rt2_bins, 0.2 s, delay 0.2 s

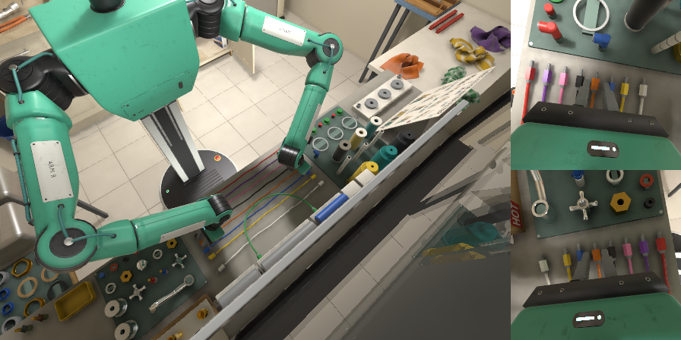R 506 -163 35, -1 -50 -87, -100 2 0, 24. L 513 350 34, 0 50 -87, 100 -1 0, 24. Base. Camera 756 -107 923, -35 28 -89, 63 78 0

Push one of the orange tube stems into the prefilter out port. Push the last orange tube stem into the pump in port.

0 128 128 125 128 128 128 200 128 128 125 128 128 128 200 128 128 128
